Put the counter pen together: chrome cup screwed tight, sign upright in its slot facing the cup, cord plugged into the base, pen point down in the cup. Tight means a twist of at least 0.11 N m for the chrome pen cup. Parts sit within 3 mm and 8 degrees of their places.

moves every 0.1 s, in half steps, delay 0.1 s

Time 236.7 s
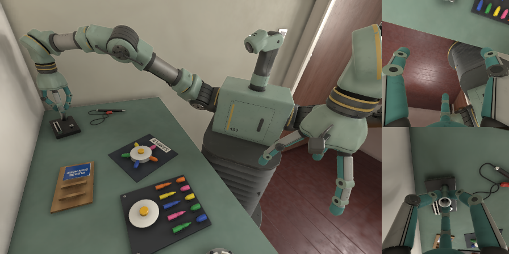C535 R378602408501600500599499490017t500482647i514507647m487508646e448536407 L566569312500600500405500532142t500582647i571459647m429459647e632532325

R502498501500636500500e498526461
R503496499500634500500
R503496499500634500500t500511495i486492492
R502496501500636500500
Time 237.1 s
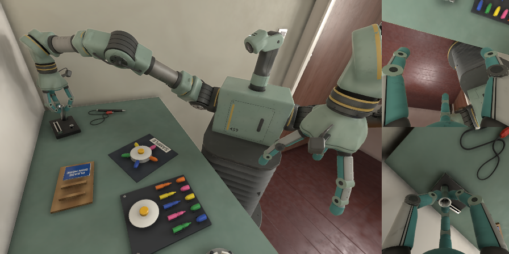C535 R378602407500600499566499425016t500483646i514508647m487508646e448540401 L566569312500600500405500532142t500582647i571459647m429459647e632532325

R502496501500636500500
R502496501500636500500e495538471
R502496501500634500500
R504496501500634500500
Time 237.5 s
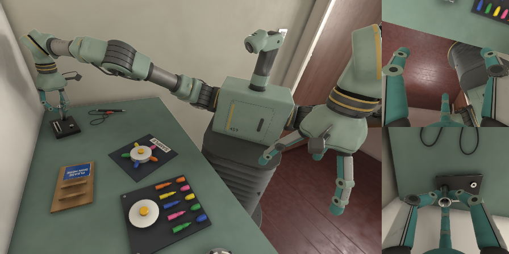C535 R378602407500600500498500400016t500483646i514507647m487508646e447545396 L566569312500600500405500532142t500582647i571459647m429459647e632532325

R504496501500636500500
R502496501500636500500
R502496501500620500500
R504496501500588500500
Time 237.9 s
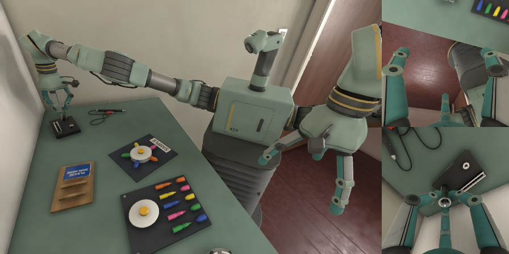C535 R378602407500600500425500434016t500483646i513508646m486508646e446552392 L566569312500600500405500532142t500582647i571459647m429459647e632532325

R504496501500554500500
hold
hold
hold
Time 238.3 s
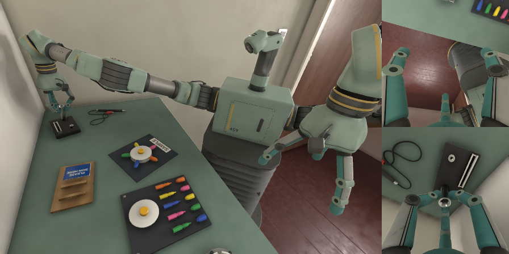C535 R378602408500600500411500454016t500483646i513508646m486508646e445555391 L566569312500600500405500532142t500582647i571459647m429459647e632532325

Rt500512495m512490493
hold
R504496501500502500500t500513494i485491492m513489492
R504496501500516500500t500510495i489493494m510492494e500502500
R504496501499530502500
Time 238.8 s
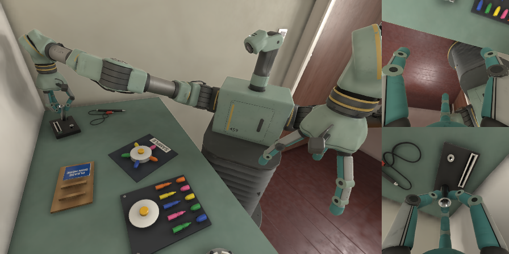C535 R378602408500600500411500455016t500483646i513508647m486507646e445555392 L566569312500600500405500532142t500582647i571459647m429459647e632532325

R504496501499530502500
Rt500510496
hold
hold
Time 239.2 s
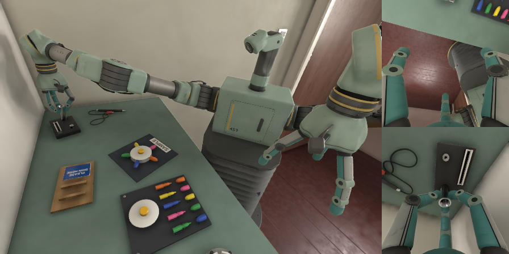C535 R378602408499600500406499467016t500483647i513508647m486508646e445555391 L566569312500600500405500532142t500582647i571459647m429459647e632532325

Rt500511495i487493493m512491493
Rt500513494i485492492m513490492
R504496501500508500500t500515492i482490489m517488489
R502496501500524500500t500516492i482489489
R502496501500532500500
Ri481489489
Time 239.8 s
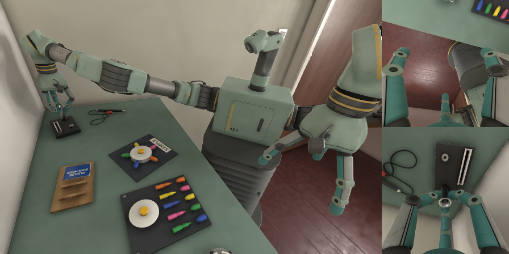C535 R378602408499600500403500476016t500483646i513507646m486508646e445556391 L566569312500600500405500532142t500582647i571459647m429459647e632532325

hold
hold
hold
Rt500512494i485492492m513490492
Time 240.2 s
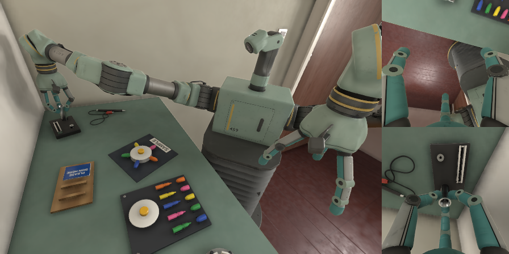C535 R378602408499600500402500481019t500481647i515508647m485509647e445557391 L566569312500600500405500532142t500582647i571459647m429459647e632532325

Rt500504499i495497498m504496498
Rt500499500i501500500m499500500
Rt500498500i502501500m498501500
R504496501t500497499i503502499m498501499
Rt500496500i503502500m497502500
Rt500495500i505504500m495503500
Rt500497500
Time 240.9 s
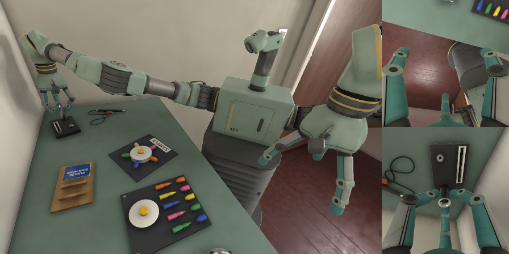C535 R378602407499600500402500481027t500477647i518510647m482511646e445557391 L566569312500600500405500532142t500582647i571459647m429459647e632532325

Ri503502500
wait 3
Rt500502499i497498499m503498499
R501494503498494499500t500505498i492496497m507496497
R501494503498456499500t500501500i498499499m502499499
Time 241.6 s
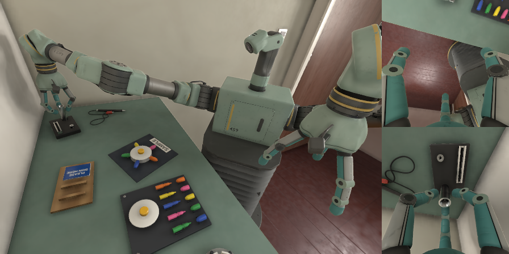C535 R378602408499600500402500481029t500477646i519511646m480511646e445557391 L566569312500600500405500532142t500582647i571459647m429459647e632532325

R503494503498414499500t500499501i502501501m498501501
R504496501500378500500
R504496501500362500500e511460518
R504496499502356501500
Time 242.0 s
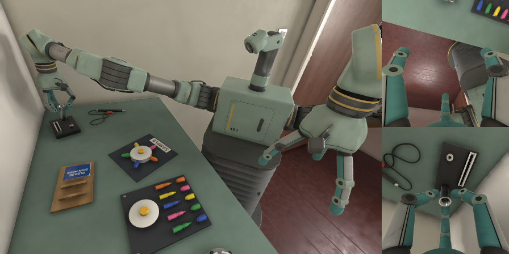C535 R378601408500600500426500433029t500477646i519511646m480511646e446552393 L566569312500600500405500532142t500582647i571459647m429459647e632532325

R504496499500354500500
R504496499500354500500
R504496501500362500500e506464527
R504496501500400500500
